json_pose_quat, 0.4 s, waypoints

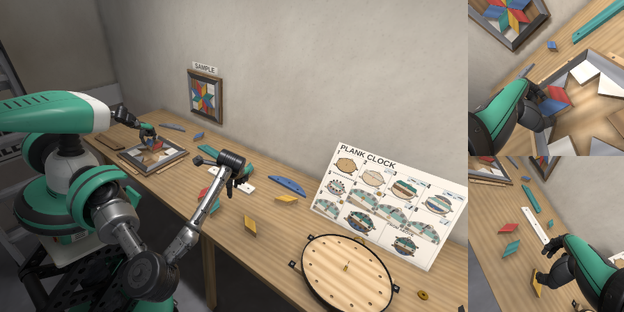R 395 -426 181, -1 0 -100, 87 49 -1, 40, tips 15 19 124, 24 74 126, 6 74 125, -10 41 66, -21 39 60. L 492 244 60, 1 0 -100, -100 0 -1, 21, tips 15 -22 124, 15 -71 125, 6 -44 63, -10 -42 56, -22 -41 51. Base. Camera -97 -832 764, 64 52 -57, 64 -77 2
{"right": {"position": [0.395, -0.426, 0.181], "rotation": [0.004, -0.505, -0.863, 0.003], "gripper": 0.040, "thumb": [0.015, 0.019, 0.124], "index": [0.024, 0.074, 0.126], "middle": [0.006, 0.074, 0.125], "ring": [-0.010, 0.041, 0.066], "little": [-0.021, 0.039, 0.060]}, "left": {"position": [0.492, 0.244, 0.060], "rotation": [0.002, -0.706, 0.708, -0.002], "gripper": 0.021, "thumb": [0.015, -0.022, 0.124], "index": [0.015, -0.071, 0.125], "middle": [0.006, -0.044, 0.063], "ring": [-0.010, -0.042, 0.056], "little": [-0.022, -0.041, 0.051]}, "base": [0.000, 0.000, 0.000]}

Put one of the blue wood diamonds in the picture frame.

{"right": {"gripper": 0.039, "thumb": [0.016, 0.019, 0.124]}, "left": {"position": [0.494, 0.243, 0.053], "rotation": [0.002, -0.706, 0.709, -0.002], "gripper": 0.005, "thumb": [0.016, -0.034, 0.122], "index": [0.017, -0.060, 0.124], "ring": [-0.010, -0.043, 0.056], "little": [-0.021, -0.041, 0.052]}}
